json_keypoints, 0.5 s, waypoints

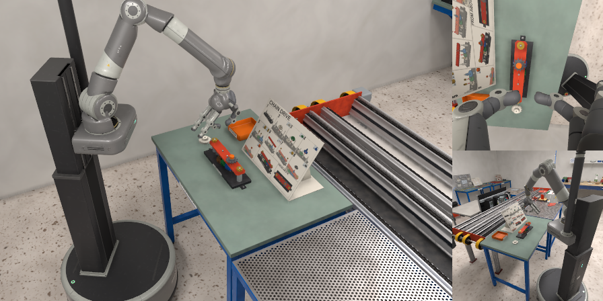R 551 105 271, 0 0 -100, -81 -58 0, 23, tips 0 -24 158, 30 125 157, 0 22 160, -30 125 157. Base. Camera 704 -1501 1352, -7 80 -60, 100 9 0
{"arm": {"points": [550.8, 105.3, 391.1, 568.5, 117.5, 271.1, 533.4, 92.4, 271.1], "thumb": [0.0, -24.5, 157.7], "index": [30.3, 124.9, 156.7], "middle": [0.0, 22.0, 160.2], "ring": [-30.3, 124.9, 156.7]}, "base": [0.0, 0.0, 0.000]}

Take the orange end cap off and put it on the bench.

{"arm": {"points": [588.0, 108.4, 267.3, 606.0, 119.5, 147.2, 569.8, 96.4, 147.3], "thumb": [0.0, -24.3, 157.7], "index": [30.3, 124.8, 156.8], "middle": [0.0, 22.1, 159.7], "ring": [-30.3, 124.8, 156.8]}}
